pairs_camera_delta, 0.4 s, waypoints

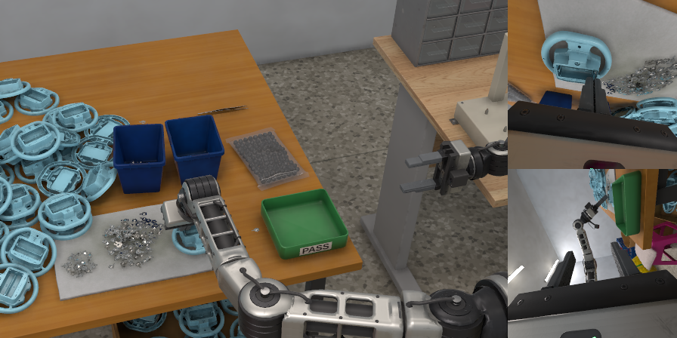R 324 14 1760, -96 17 -24, -3 74 67, 60. L -144 115 1751, -22 33 92, -94 16 -29, 1. Camera 1304, 3 -75 -66

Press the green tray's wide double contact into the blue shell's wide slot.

R: position x=+0 y=+0 z=+0 | L: position x=+0 y=+0 z=+0 rotation rx=+0.5 ry=+1.0 rz=-1.0 grip=-1
